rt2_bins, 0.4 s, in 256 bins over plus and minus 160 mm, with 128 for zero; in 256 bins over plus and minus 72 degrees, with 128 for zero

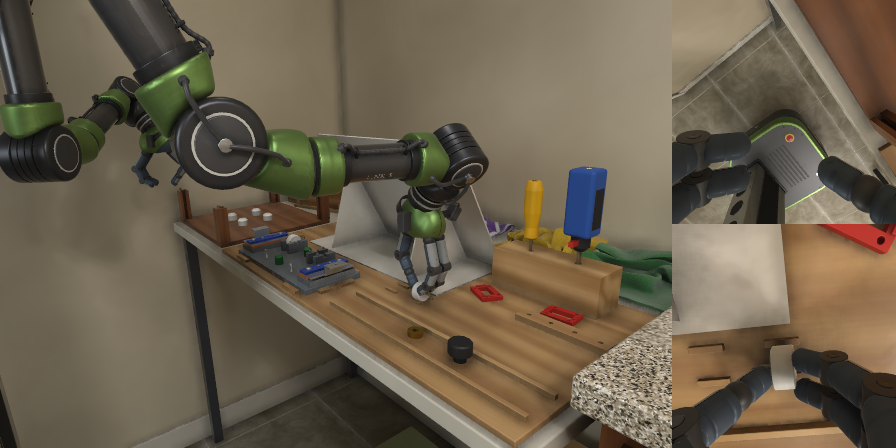R 567 -252 44, 0 0 -100, 0 -100 0, 13, tips 0 -16 146, 12 14 147, -12 14 146. L 327 422 159, 0 0 -100, 75 -66 0, 40, tips 0 29 129, 12 -28 131, -12 -28 131. Base. Camera 44 -775 366, 54 80 -28, 82 -57 -5

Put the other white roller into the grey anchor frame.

0 124 135 166 128 128 128 255 128 128 128 128 128 128 128 128 128 128 128 128 128 128 128 175 128 128 128 128 128 128 128 128 128 128 128 128
